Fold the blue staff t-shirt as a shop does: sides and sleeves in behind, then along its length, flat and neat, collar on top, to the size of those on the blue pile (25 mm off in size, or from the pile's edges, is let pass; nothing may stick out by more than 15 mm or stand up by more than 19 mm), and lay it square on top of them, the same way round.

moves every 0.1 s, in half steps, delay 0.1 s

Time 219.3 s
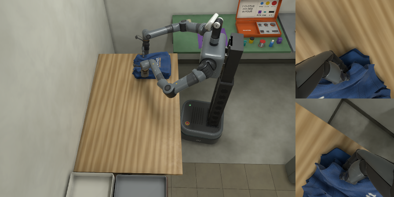C556 R467932667488552415507586551000t517534625i524551625m506552625r487548621e562870698 L466931621491551585495414551000t516464625i524448625m506448627r487453621e523876521

R498504511 L499502495
R499504513 L497504493
R498504515 L498504492
R498504515 L498504492
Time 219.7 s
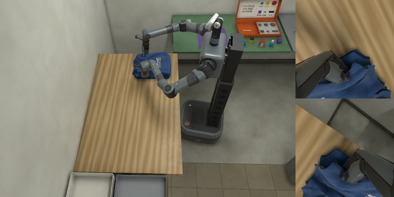C556 R467933669489552415507586551000t517534625i524551625m506552625r487548621e562870698 L466932620491551585495414551000t516464625i524448625m506448627r487453621e523876520

R498504511
hold
hold
hold
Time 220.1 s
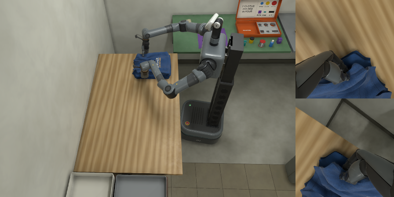C556 R467933671489552415507586551000t517534625i524551625m506552625r487548621e561870698 L466932618491551585495414551000t516464625i524448625m506448627r487453621e523876519

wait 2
R500498500507500500500t503529488i499484493m500493496r500502500 L499496502491500499500t504470487i499515493m500510494r500497500
R499494497517498499500t501511495i500500498m500505498r499510501 L498492503484500500500t502488495i500497500m500496498r499486502
R498490496520498498500t500491499i502518500m500520501r498520501 L499490506480502498500t500512499i501485500m500482498r498477501
R499490495520498498500t500483499i502522500m500522499r498521500 L500492507479502497500t500521500i502481500m500479499r498477501
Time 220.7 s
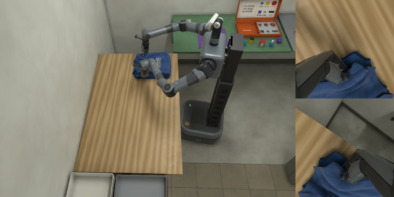C556 R467932671490558419507581558002t517535624i524553625m506555625r487553622e561869698 L466931619491558581495418558001t517462624i524444626m506445626r487445622e522875521

R499492495520500498500t500479500i502521499m500522500 L500492504479502499500t500524500i502482499m500483499r499487499
R500498496521500496500t500487500i502517499m500516499r499508499 L500496504479502499500t500512499i501488499m500487499r499492498
R499500495521498496500t500496500i501506500m500513500r499507499 L499498506478502498500t500503499m500487499
R499500495523496497500i500501500m500510500 L498498508478502498500i500498500m500489500
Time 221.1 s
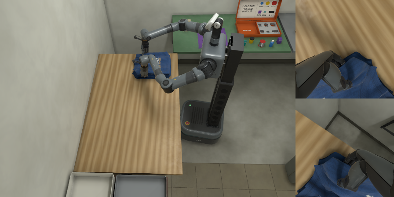C556 R467930670492570429508571570042t517517623i526577624m506574623r485572621e559866698 L466930619494570571494428570041t517483623i526425625m506427623r485427621e519871528

R499500495523494497500i500499501m500508501 L498498508478504498500m500491500r500498500
R499500495523494497500m500505501 L499498506477504500500m500495501
R500500493522496499500t500503500m500505501r500499500e486486492 L499496506477504500500m500498501
R500498493523496500500t500508499i500497499m500499500r500497500 L499496506477504500500m500505501
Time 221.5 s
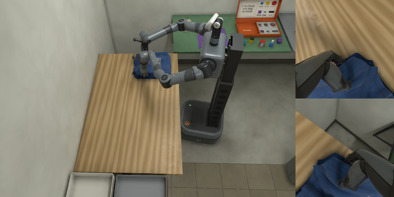C556 R466931669496581442507558581045t517517623i526576625m506582624r485576621e557865695 L466930620496581558496441581046t517483623i526424625m506417624r485424621e516868537

R500496496524496498500t501513498i500494499m500496500 L500496507478506498500m500507501
R500496496523496497500t501515497i499492498m500493499 L501496505478506498500
R501496498517496499500t501510498i500494499r500499500 L500496500482504499500m500503500
R499496502510494499500t500503500i500498500m500496500r500497500 L500496496488504500500
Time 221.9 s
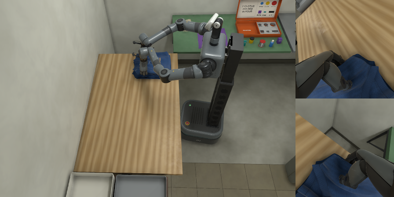C556 R466930668498590456504544590026t518531621i526569623m506578624r485573621e554862693 L466929621499590544499456590042t517483623i526424625m506423625r485424621e515864547

R500496507507496500500t499498501 L500496493492504502500
R501496510509496501500t499496502i500501501r500497500 L500496488492504502500
R502496513509496501500r500497500 L501496487493504500500
R503494514507494500500t500497501 L502494485493504500500
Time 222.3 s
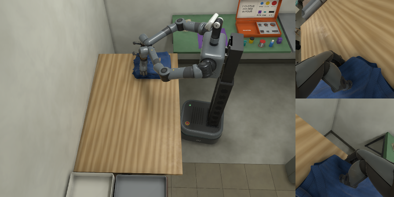C556 R467929670499593462501538593026t517530622i526569624m506575624r485570621e553861693 L466929619500593538502462592042t517483623i526424625m506424625r485424621e515863550

R505492515507494500500r500498500 L505494484491506499500e496488495
R505492515507496500500t500498500 L505492484493506500500
R507492516503494499500 L505490487497506501500
R507490516498490499500i500501500 L506488485501508498500
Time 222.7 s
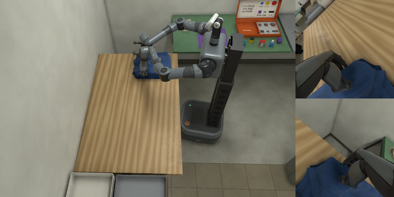C556 R467928674501594467498533594028t517527623i526569624m506575624r486568621e554860694 L467927615501594533505467594042t517483623i526424625m506424625r485424621e514861548

R508486514497490501500t500499500 L508486484504510498500
R510482515497490501500t500493501i500504501m500498501r499506500 L509484482504510500500
R511480516496490500500t500491501i501506501m500501501r499508500 L510482483504510500500
R513478517496490500500 L512478484503510499500
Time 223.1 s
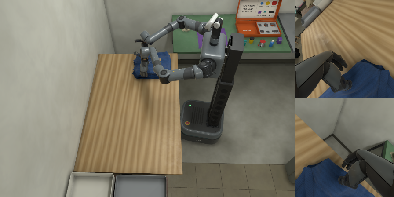C556 R469925677504594465490535593033t517524623i526572625m506574624r485571621e557859698 L468924612504593535512464593042t517483623i526424625m506424625r485424621e514860542

R513476517496490500500t500496500i500503500 L513476482504510498500
R515474518497490498500 L514474480504510498500
R516470516497490498500 L516472481503510499500
R518468517496490500500 L516468481503510499500
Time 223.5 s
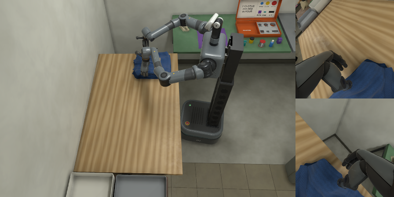C556 R472919681507593463484538591041t517518624i526576625m506576625r485576621e561856702 L471918608508592537519462591042t517483623i526424625m506424625r485424621e514858534

R519468518496490500500 L518468481503510499500
R518468517496490500500e519476518 L518470481503510499500
R510480511 L512480488503506499500
R502492504
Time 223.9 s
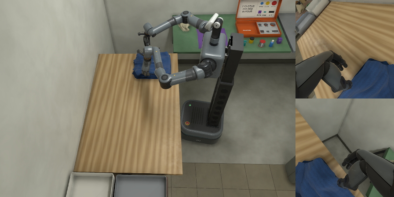C556 R476913685510591460478541588041t517518624i526576625m506576625r485576621e565852706 L475912604510592539525460588042t517483623i526424625m506424625r485424621e514856527

hold
hold
hold
hold
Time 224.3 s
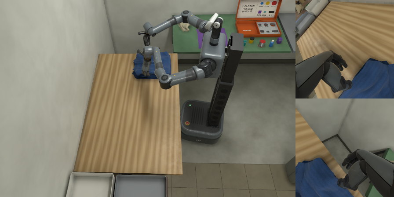C556 R476913685510591460477541588041t517518624i526576625m506576625r485576621e566851707 L475912604511591539525459588042t517483623i526424625m506424625r485424621e515856526

R503498499
hold
hold
hold
R501500498500492500500t500495500i500504500m500504500r500505500 L499500502500508500500t500506500i501494500m500494500r499494500
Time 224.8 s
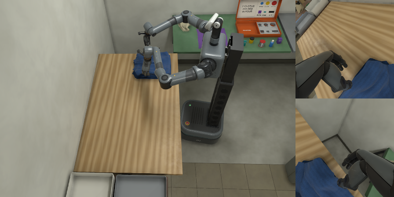C556 R476912685510591460478541588041t517518624i526576625m506576625r485576621e566851707 L475912604511591539525459588042t517483623i526424625m506424625r485424621e515856526

R502498497502484501500t500490500i501510500m500510500r499510500 L501500503500516500500t500511500i501489500m500488500r499488500
R502498497502482501500t500485500i501515500m500515500r499515500 L502498504500520500500t500514500i501486500m500486500r499486500
R503498495500480500500 L501498505500520500500r499490500
R501498494500476500500 L499500506499522502500t500506500
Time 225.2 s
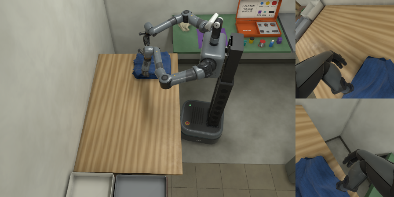C556 R477912684514592462468540586064t517507624i527588625m506588625r484588621e566851707 L475911605515591538535459584066t517494623i527412625m506412625r484411621e515855526

R499498495502474501500 L499500506499524502500
R499498495502474501500 L500498507500526500500e498488499
R500498493502472501500 L500498507500528500500
R500498493502470501500 L500498507499530502500
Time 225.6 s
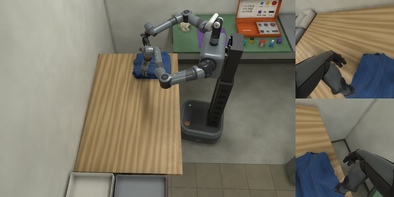C556 R477912683521592466451540578073t517502624i528591625m506591625r483591621e567851708 L475911606521592534550460577072t517498623i528409625m506409625r483409621e514854526

R500498493500470500500 L499500509499532502500
R499498490500468500500 L499500509499532502500
R496498491502466501500 L499500509499532502500
R496500491502466501500 L498500511498534499500
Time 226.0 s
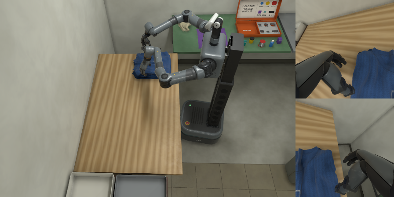C556 R477912682528592473434539564073t517502624i528591625m506591625r483591621e567851708 L475911608527592527568462563072t517498623i528409625m506409625r483409621e514853526

R497500489501466503500 L498500511498534499500
R497500489501464503500 L498500511499536502500
R496498491502464501500e500492500 L497498510501536503500
R496500488500468500500 L496498511501532503500
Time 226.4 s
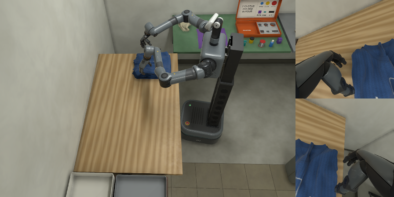C556 R476912680533593482419537545073t517502624i528591625m506591625r483591621e567851708 L475911610533593517582463543072t517498623i528409625m506409625r483409621e514852527

R493500489499472502500 L496500511499526502500
R491504488499474502500 L494504515499526502500
R488504486501476503500 L490504517501526503500
R486506485501476503500 L488506516501526503500e497496512
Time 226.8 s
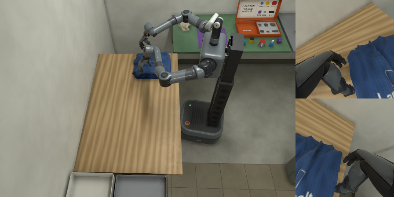C556 R475912677535593489411537526073t517502624i528591625m506591625r483591621e566851707 L474912613535593510590464524072t517498623i528409625m506409625r483409621e514852528

R484506484501474503500 L486506515501526503500e496494514
R484508484501474503500 L484508516501526503500
R481510484499474502500 L483508518502524501500
R480510486499474502500 L482510519502524501500
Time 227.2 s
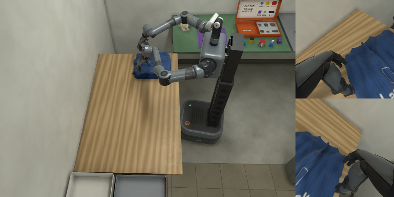C556 R471914674535594496407535509073t517502624i528591625m506591625r483591621e563852705 L470913616534594503594465506072t517498623i528409625m506409625r483409621e513851531

R481512484501476503500 L482512519501524503500
R481512484501476503500 L483512518501524503500
R484514484501476503500 L484512519501524503500
R483516485501476503500 L484514516501524503500
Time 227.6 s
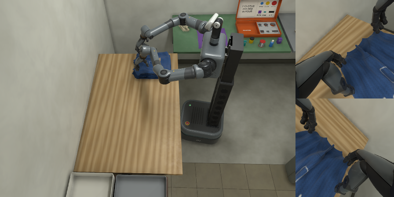C556 R467916671534594503406534491073t517502624i528591625m506591625r483591621e560854702 L466916620533594497594467489072t517498623i528409625m506409625r483409621e513853535

R485516486499478502500 L484516516501524503500
R488516486499478502500 L486516515501522503500
R488516488501478503500 L489516514501520503500
R490516489501480503500 L491516511501520503500
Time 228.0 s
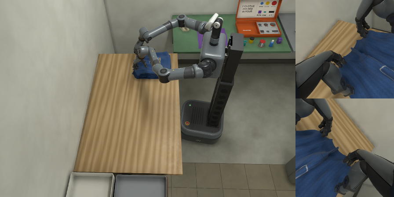C556 R464920668531595508409532474073t517502624i528591625m506591625r483591621e556856698 L463919623531595491591468472072t517498623i528409625m506409625r483409621e513854539

R493516489499482502500 L491516511499520502500
R494518490499484502500 L492516509499516502500
R493520491502488501500 L495518509502512501500
R495524492502492501500 L496524507502508501500
